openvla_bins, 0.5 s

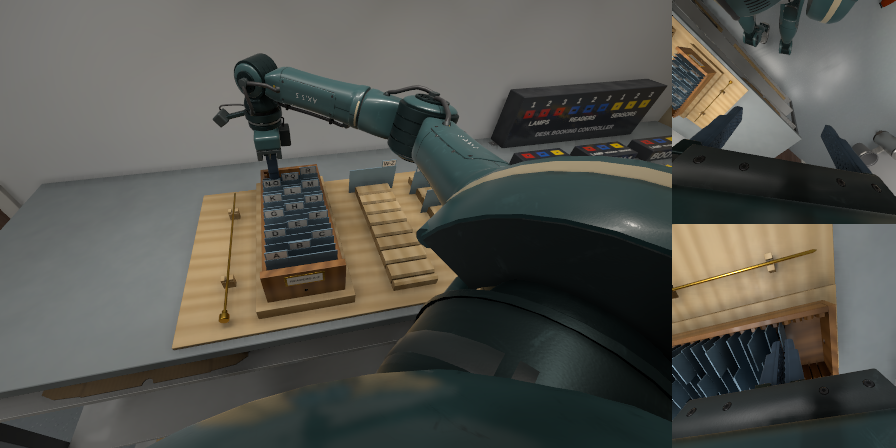R -139 -109 649, 0 72 69, -20 -68 71, 5. L -318 -5 -17, 0 72 70, -69 50 -52, 110. Base. Head -46 44. Camera 497, 0 -72 -70

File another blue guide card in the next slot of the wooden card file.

191 96 115 128 128 128 51 128 128 128 128 128 128 255 128 128 128 128 128
